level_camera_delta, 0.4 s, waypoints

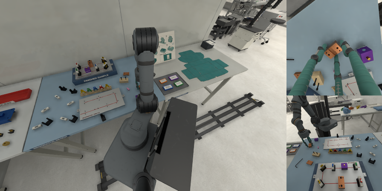R -11 642 545, 0 100 1, 62 1 -79, 55. Base. Camera 664, 0 81 58, 100 0 0

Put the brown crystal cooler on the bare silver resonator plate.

R499500500500500500479 B500500500
